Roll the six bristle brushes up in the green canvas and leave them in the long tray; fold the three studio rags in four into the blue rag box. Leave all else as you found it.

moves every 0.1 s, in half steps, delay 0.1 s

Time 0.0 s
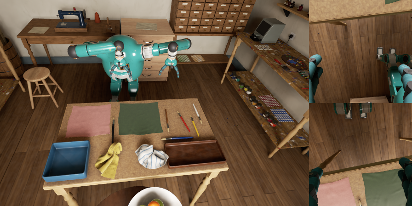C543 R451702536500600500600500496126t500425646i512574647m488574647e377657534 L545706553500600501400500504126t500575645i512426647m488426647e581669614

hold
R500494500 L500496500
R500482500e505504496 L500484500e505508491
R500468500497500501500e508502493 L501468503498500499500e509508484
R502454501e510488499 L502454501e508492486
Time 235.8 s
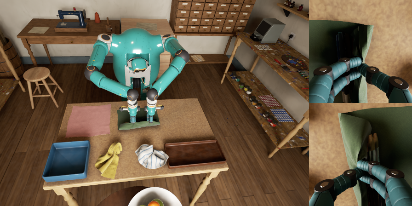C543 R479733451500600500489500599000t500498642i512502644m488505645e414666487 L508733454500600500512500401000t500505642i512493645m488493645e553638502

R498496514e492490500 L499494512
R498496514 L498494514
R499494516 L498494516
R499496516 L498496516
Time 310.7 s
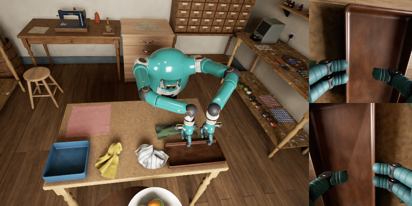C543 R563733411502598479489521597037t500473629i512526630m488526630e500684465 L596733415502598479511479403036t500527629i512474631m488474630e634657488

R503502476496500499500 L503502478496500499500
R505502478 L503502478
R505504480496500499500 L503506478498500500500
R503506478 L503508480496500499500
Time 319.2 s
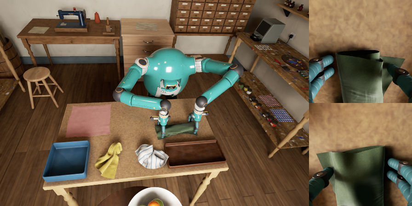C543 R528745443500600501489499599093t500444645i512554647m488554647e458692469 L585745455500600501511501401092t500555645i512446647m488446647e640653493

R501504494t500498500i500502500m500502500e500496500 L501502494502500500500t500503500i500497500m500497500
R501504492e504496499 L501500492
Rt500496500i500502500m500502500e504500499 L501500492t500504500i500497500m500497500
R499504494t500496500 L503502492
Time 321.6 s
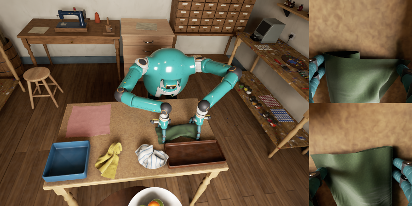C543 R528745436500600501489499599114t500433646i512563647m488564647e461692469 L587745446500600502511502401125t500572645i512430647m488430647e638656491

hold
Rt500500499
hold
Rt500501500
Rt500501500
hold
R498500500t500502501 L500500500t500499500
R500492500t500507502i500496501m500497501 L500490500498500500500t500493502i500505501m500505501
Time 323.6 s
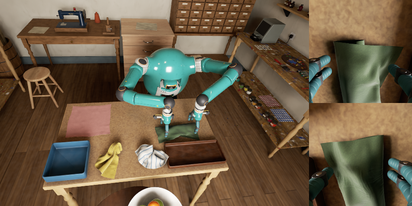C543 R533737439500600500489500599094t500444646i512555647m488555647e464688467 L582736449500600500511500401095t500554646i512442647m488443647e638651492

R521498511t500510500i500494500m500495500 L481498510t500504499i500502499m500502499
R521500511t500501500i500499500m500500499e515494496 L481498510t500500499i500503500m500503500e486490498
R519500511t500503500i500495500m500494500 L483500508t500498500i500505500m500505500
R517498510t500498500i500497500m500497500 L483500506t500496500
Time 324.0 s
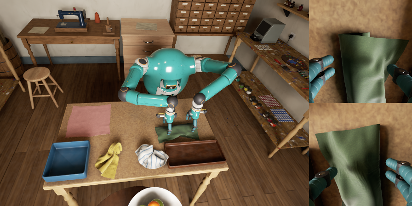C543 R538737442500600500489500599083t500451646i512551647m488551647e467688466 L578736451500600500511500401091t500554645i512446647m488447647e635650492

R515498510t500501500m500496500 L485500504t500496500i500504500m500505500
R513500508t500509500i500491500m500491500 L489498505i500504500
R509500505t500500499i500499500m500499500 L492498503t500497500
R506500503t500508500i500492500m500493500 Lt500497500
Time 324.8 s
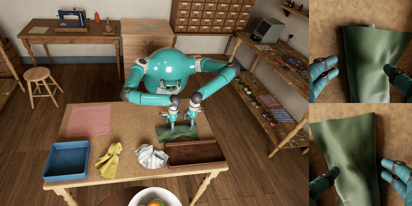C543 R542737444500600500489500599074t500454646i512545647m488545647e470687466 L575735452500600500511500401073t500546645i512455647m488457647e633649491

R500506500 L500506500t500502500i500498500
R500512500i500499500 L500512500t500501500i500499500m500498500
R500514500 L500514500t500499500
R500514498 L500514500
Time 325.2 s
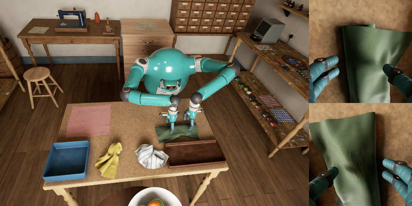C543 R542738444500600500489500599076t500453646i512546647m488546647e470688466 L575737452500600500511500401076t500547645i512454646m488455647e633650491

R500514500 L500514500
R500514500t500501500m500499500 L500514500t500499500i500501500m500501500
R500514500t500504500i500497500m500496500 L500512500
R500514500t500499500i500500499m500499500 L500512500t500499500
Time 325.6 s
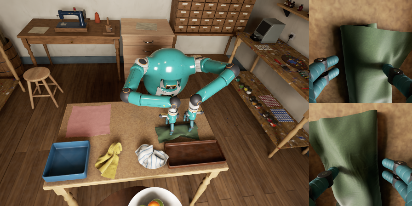C543 R542741444500600500489500599075t500453646i512545647m488545647e470690466 L575740452500600500511500401075t500546645i512455647m488455647e632652490

R500514500t500503500i500497500m500497500 L500514500
R500512500t500500499i500501500m500501500 L500514500t500499500i500501500
R500512500 L500514500
R500512500t500499500i500501500m500501500 L500512500
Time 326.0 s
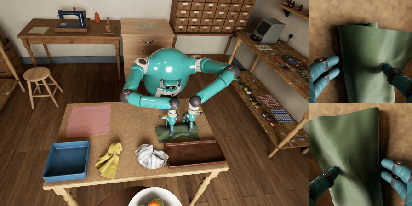C543 R542744444500600500489500599071t500456645i512543647m488543647e470692466 L575743452500600500511500401073t500546645i512455647m488455647e632653489

R500508500
R500504500 L500502500
Rt500502499i500499500m500499500 Lt500498499i500501499m500501499
Rt500505500i500497500m500497500 Lt500496500i500503500m500503500
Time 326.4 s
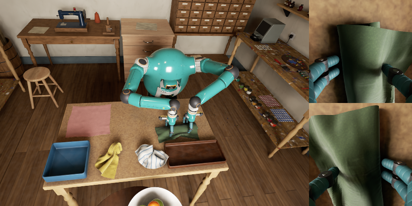C543 R542745444500600500489500599073t500455645i512544646m488544647e470692466 L575744452500600500511500401073t500545645i512456647m488455647e632654489

Rt500508500i500494500m500494500 Lt500498499i500501499m500501499
Rt500509499i500492499m500493499 Lt500497500i500503500m500502500
Rt500504500i500496500m500496500 Lt500499496i500502495m500503495
Rt500505499i500496500m500496500 Lt500499500i500501500m500501500
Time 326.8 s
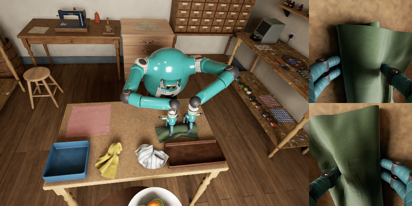C543 R542745444500600500489500599062t500461645i512540646m488540646e470692466 L575744452500600500511500401068t500542645i512458646m488457646e632654489

Rt500503499i500498499m500497499 Lt500496500i500503500m500503500
Lt500500499i500499500m500499500
Lt500497498i500503499m500503499
Rt500502499m500498499 Lt500495497i500504498m500504498
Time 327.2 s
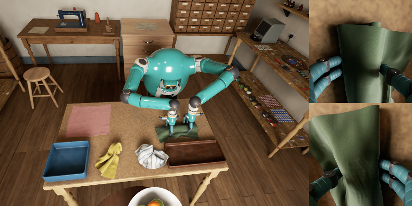C543 R542745444500600500489500599056t500464644i512536645m488538645e470692466 L575744452500600500511500401063t500540643i512460644m488460645e632654489

Lt500493499i500505499m500505499
Lt500495499
Ri500499499 Li500502499m500502499
Rt500501499
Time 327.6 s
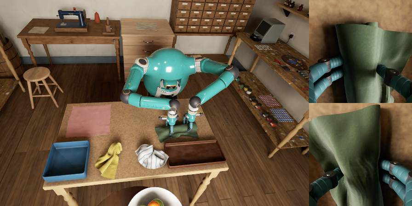C543 R542745444500600500489500599055t500465643i512536645m488538645e470692466 L575744452500600500511500401053t500534641i512464643m488464643e632654489

hold
Rm500498499
Rt500502499i500500499
Rm500498499 Lt500500499
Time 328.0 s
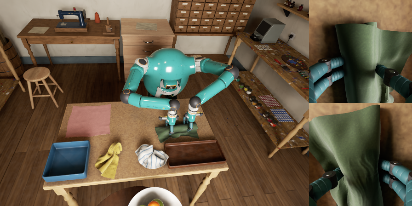C543 R542745444500600500489500599054t500465643i512535644m488537645e470692466 L575744452500600500511500401051t500534641i512465642m488465643e632654489

R500502500 L500502500
R500504498t500501499 L500504500
R500506498i500499500 L500506500t500499500
R500506500m500497499 L500506498
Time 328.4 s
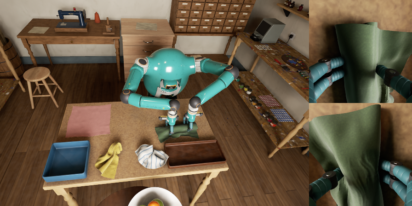C543 R542746444500600500489500599054t500465642i512535643m488538644e470692466 L575745452500600500511500401052t500534640i512465642m488465643e632654489

R500508500i500499499 L500508498m500501500
R500510498 L500508500
Rt500502499
hold
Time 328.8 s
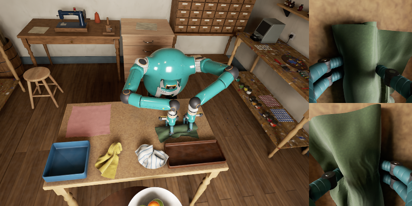C543 R542746444500600500489500599054t500465641i512535643m488538643e470693466 L575745452500600500511500401052t500534640i512465642m488466643e632654488

hold
Rt500502499m500496499 L500502500i500502500
R500506500t500503499i500498499 L500500500t500498499
Rm500495499
hold
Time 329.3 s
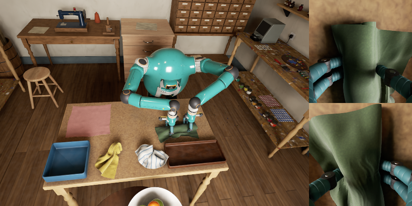C543 R542746444500600500489500599054t500465640i512535642m488538642e470693466 L575745452500600500511500401052t500534640i512465642m488466643e632654488

hold
hold
Rt500503499
hold
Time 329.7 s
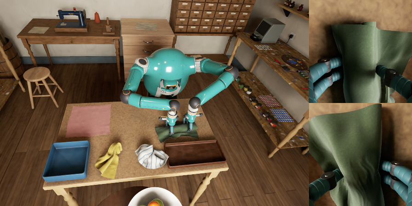C543 R542746444500600500489500599054t500465640i512535642m488537642e470693466 L575745452500600500511500401051t500533640i512465642m488466643e632654488

hold
R500504498i500498499 L500502500504500501500
R500504498502500500500 L500502498508500501500
R500504498504500501500 L500502498508500501500
Rt500503499 L500502500508500501500i500502499
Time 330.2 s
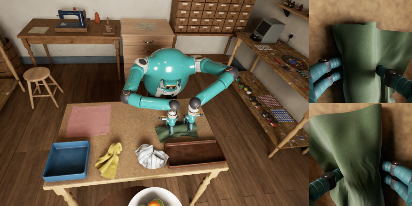C543 R542746444500600501488499599054t500466640i512535641m488537642e470693466 L575746452500600503511503401051t500533640i512465642m488466643e631655488

Rm500496499 L500502500
hold
Lm500501499
hold
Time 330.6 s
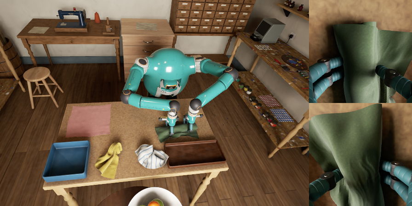C543 R542746443500600502488498599053t500466639i512534641m488537642e471693466 L575745452499600506511506401051t500533640i512464642m488466643e631656487

hold
Rt500503499
Ri500498499m500495499
L500500500
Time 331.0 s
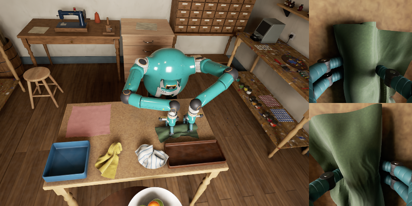C543 R542746443500600502488498599053t500466639i512534641m488537642e471693466 L575746452499600506511506401051t500533640i512465642m488466642e631656487

R500498500 L502498500
R500494502 L502492498500500500500
R502490500 L502488498498500500500
R502488500 L500486498
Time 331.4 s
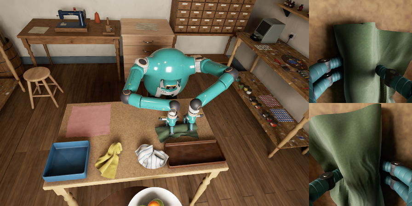C543 R542746444500600502488498599052t500466639i512534640m488536641e471693466 L575745452499600506511506401050t500533640i512465642m488467642e631656488

R502486500m500497498 L500488500498500500500
R500488500i500499499 L500488498
R500488500t500501499m500499499 L502488498498500500500
R502490500 L502490500
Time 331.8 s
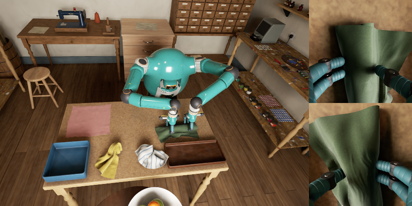C543 R542743444500600502488498599047t500469638i512533640m488532640e471691466 L575742452500600504511504401049t500532639i512466641m488467642e632654488

R502492500 L502492500
R500494500502500500500 Lt500507499i500498495m500497495
Rt500500499i500500499m500500499 L500498498t500505495i500499493m500498493
R500500500t500493499i500502495m500502495 Lm500499493
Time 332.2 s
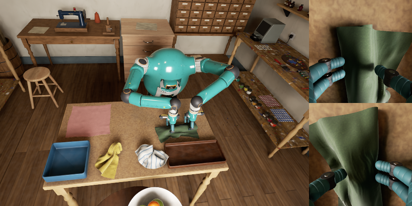C543 R542741444500600503489497599046t500469637i512532639m488532639e471691466 L576740451500600504511504401052t500535639i512466639m488466639e632653489

Rt500497494i500502494m500502494 Li500502494m500502494
Rt500498493i500501493m500501493 Lt500499498i500503495m500504495
Ri500498495m500498495 Lt500499498i500504496m500504496
Rt500501497i500496497m500496497 Lt500498497i500504498m500504498
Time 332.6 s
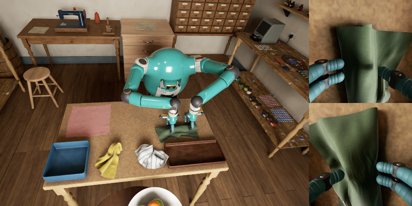C543 R542741444500600503489497599049t500467631i512532632m488533633e471691466 L575740451500600504511504401051t500536634i512468632m488469632e632653489

Rt500502499i500496499m500496499 Lt500498496i500504499m500505499
Rt500503500i500495500m500495500 Lt500497497i500505500m500505500
Ri500495500m500495500 Lt500496498i500505500m500505500
Rt500503501i500495500m500495500 Lt500496499i500505500m500505500
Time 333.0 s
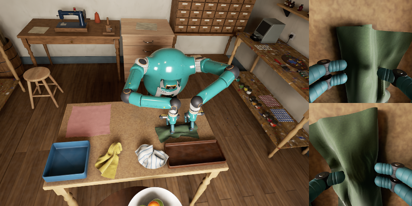C543 R542741444500600503489497599042t500469629i512528631m488528631e471691466 L575740451500600504511504401043t500533630i512473630m488474630e632653489

Rt500506500i500495500m500495500 Lt500496500i500505500m500505500
Rt500497500i500507500m500506500 L500500502498500500500t500502500i500493500m500492500
R500502500498500500500i500508500 L498502502
R500502500496500499500 L498502502496500499500
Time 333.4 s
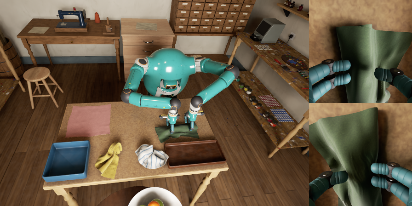C543 R542741444500600503489497599035t500472629i512524631m488524631e471691466 L575740451500600503511503401036t500530629i512476630m488477630e632653489

R498502502496500499500 L498504502494500499500m500496500
R498502502 L498502504
R500502500498500500500
hold
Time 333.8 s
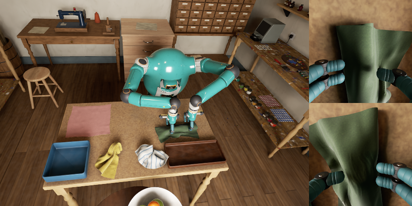C543 R542742444500600500489500599048t500467629i512532631m488531631e470691466 L575741452500600500511500401048t500533629i512468631m488468630e632653489

hold
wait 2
R500504500 L500504500
R500508500 L500508500
R500512500 L500512500
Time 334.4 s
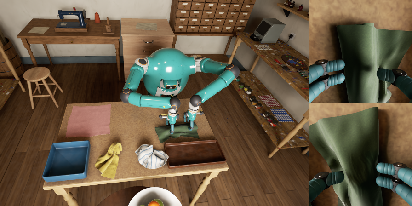C543 R542742444500600500489500599048t500467629i512532631m488532631e470691466 L575741452500600500511500401048t500533629i512468631m488468630e632653489

R500512500 L500514500e494500497
R500514500 L500514500
R500514500 L500514498
R500516500 L500516500
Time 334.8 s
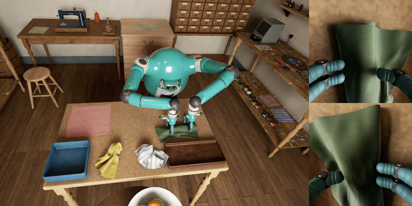C543 R542745444500600500489500599048t500467629i512532631m488532631e470692466 L575744452500600500511500401048t500533629i512468631m488468630e632653489

R500514500 L500516500
R500514500 L500516500
R500516500 L500514500
R498516500 L500510500
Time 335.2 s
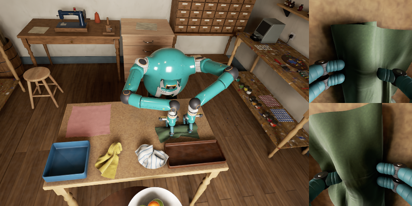C543 R542748444500600500488500599050t500466629i512532630m488533631e470694466 L575747452500600500511500401049t500534629i512468630m488468630e631655488

R498514500 L500510500
Rt500502500m500497500 L500510500i500500501
Lt500499501
Rt500503501
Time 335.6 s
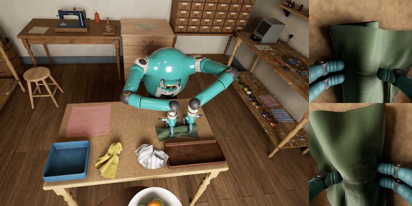C543 R542748444500600499488501599051t500465629i512532630m488534630e470694466 L575748452500600500511500401048t500533629i512469629m488468630e631655488

Ri500500501m500496500 Li500499502
hold
Rm500496500
Rt500501501i500496501m500493500 Lt500493501i500504501m500505500
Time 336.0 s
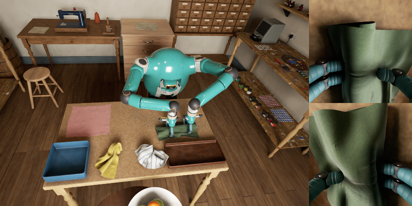C543 R542749444500600500488500599049t500467630i512531630m488533630e470694466 L575748452500600500511500401047t500532629i512469630m488468630e631656488

Rt500500501i500495500m500498500
Ri500495500m500499500 Lt500499500i500504501
Ri500495500 Li500500501m500505500
Ri500499500 Lm500505500
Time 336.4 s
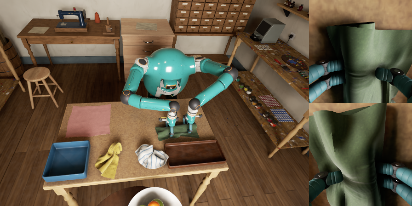C543 R542749444500600500488500599048t500466630i512530631m488532631e470694466 L575748452500600500511500401044t500531630i512469631m488471631e631656488

Rt500504499i500497499m500497499 Lm500505500
Rt500507499i500495499m500495499 Lt500501501i500501500m500501500
Rt500508498i500494498 Lt500498500i500503499m500503499
Rm500494499 Lt500495499i500505498m500505498
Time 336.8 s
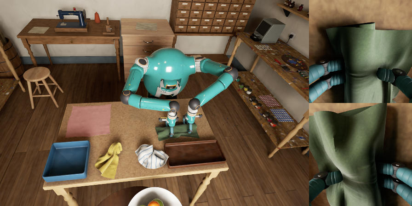C543 R542749444500600500488500599049t500466630i512530631m488533630e470694466 L575748452500600500511500401046t500533629i512469631m488472631e631656488

Lt500493499i500506498m500506498
hold
hold
hold
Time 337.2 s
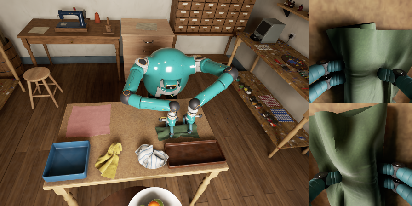C543 R542749444500600500488500599049t500466630i512530630m488533630e470694466 L575748452500600500511500401046t500534629i512470630m488472630e631655488

hold
hold
hold
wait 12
R500504500 L502504500
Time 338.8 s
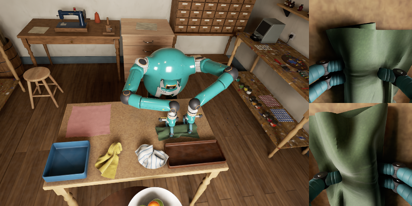C543 R542749444500600499488501599050t500465630i512531630m488533630e470694466 L575748452500600500511500401046t500534630i512470630m488472630e631655488

R500502500 L502502500
R500498498 L502498498t500493499i500505499
R500494498 L502494498t500496499i500503499m500504499
R502492498 L502492498500500500500
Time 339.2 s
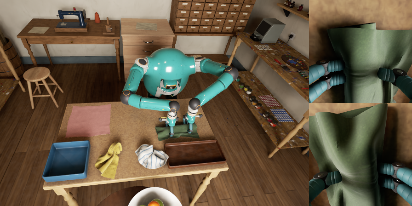C543 R542748444500600500488500599050t500465630i512531630m488533630e470694466 L575747452500600500511500401046t500534630i512470630m488472630e631655488

R502490500 L502490498i500503500
R500490500 L502490498t500496499
R500488500 L500488498t500495499
R500490500 L500490498i500503499m500504499
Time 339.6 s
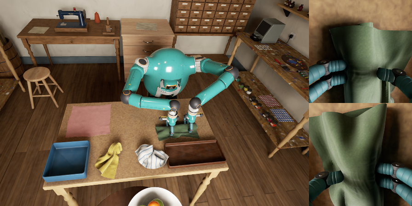C543 R542746444500600500488500599045t500468630i512529630m488531630e470693466 L575745451500600500511500401042t500532629i512472630m488473630e632654489

R500494498i500495500 L500492498t500496499i500504499m500504499
R500494498m500497500 L502494498t500496499i500504499m500504500
R502494500t500502500i500497501m500497500 L502494500t500496499i500504500m500504500
Rt500503500i500497500m500497500 L500496500t500496499i500504500m500504500
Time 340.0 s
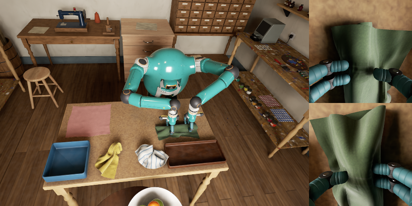C543 R542744444500600500489500599035t500473628i512524630m488527629e471692466 L575743451500600500511500401034t500527628i512475629m488477629e632653489

Rt500503501i500496501m500497501 Lt500497501i500503501m500504501
Rt500503501i500496501m500496501 Lt500497501i500504501
R500500500t500503501i500496501m500496501 L500500500t500497501i500504501m500504501
Rt500503500i500495500m500496500 Lt500496501i500504501m500504501
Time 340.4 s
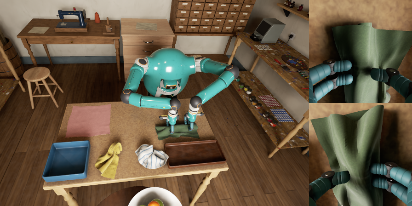C543 R542744444500600500489500599028t500476629i512520631m488523630e471692466 L575743451500600500511500401025t500523629i512480630m488482630e632653489

Rt500504500i500495500m500495500 Li500505500m500505500
Ri500495500m500495500 Lt500496500i500505500m500505500
Rt500504500i500495500m500495500 Lt500496500i500505500m500505500
Rt500500499i500494499m500495500 Lt500496500i500505500m500505500
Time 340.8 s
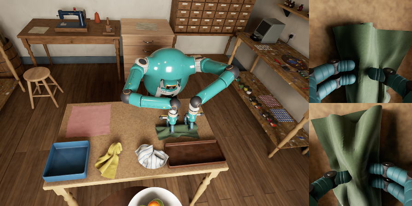C543 R542744444500600500489500599022t500478630i512517631m488519631e471692466 L575743451500600500511500401018t500520630i512484631m488486631e632653489

Rt500501499i500498499m500499500 Lt500496500i500505500m500505500
Rt500503498i500497498m500497499 Lt500496500i500505500m500505500
Rt500505498i500497498m500497498 Lt500503500i500494500m500492500
Rt500502499i500500499m500501499 Lt500512500i500485500m500480499
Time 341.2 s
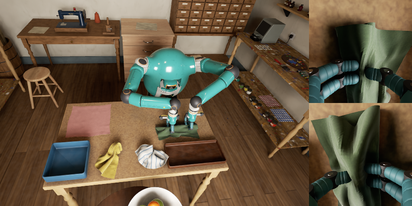C543 R542744444500600500489500599017t500480629i512513631m488515630e471692466 L575743451500600500511500401007t500515630i512490631m488492631e632653489

Rt500499501i500504500m500503500 Lt500503500i500495500m500490500
Rt500489502i500515501m500513501 Lt500507500i500491500m500490500
Rt500488502i500515501m500513501 Lt500507500i500492500m500493500
Rt500487502 Li500491500m500494500
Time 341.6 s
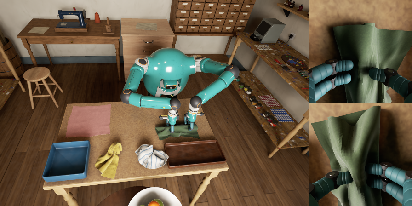C543 R542744444500600500489500599020t500481628i512517630m488518630e471692466 L575743451500600500511500401025t500521630i512481631m488478631e632653489

Rt500494501m500505500
Rt500499500
hold
hold
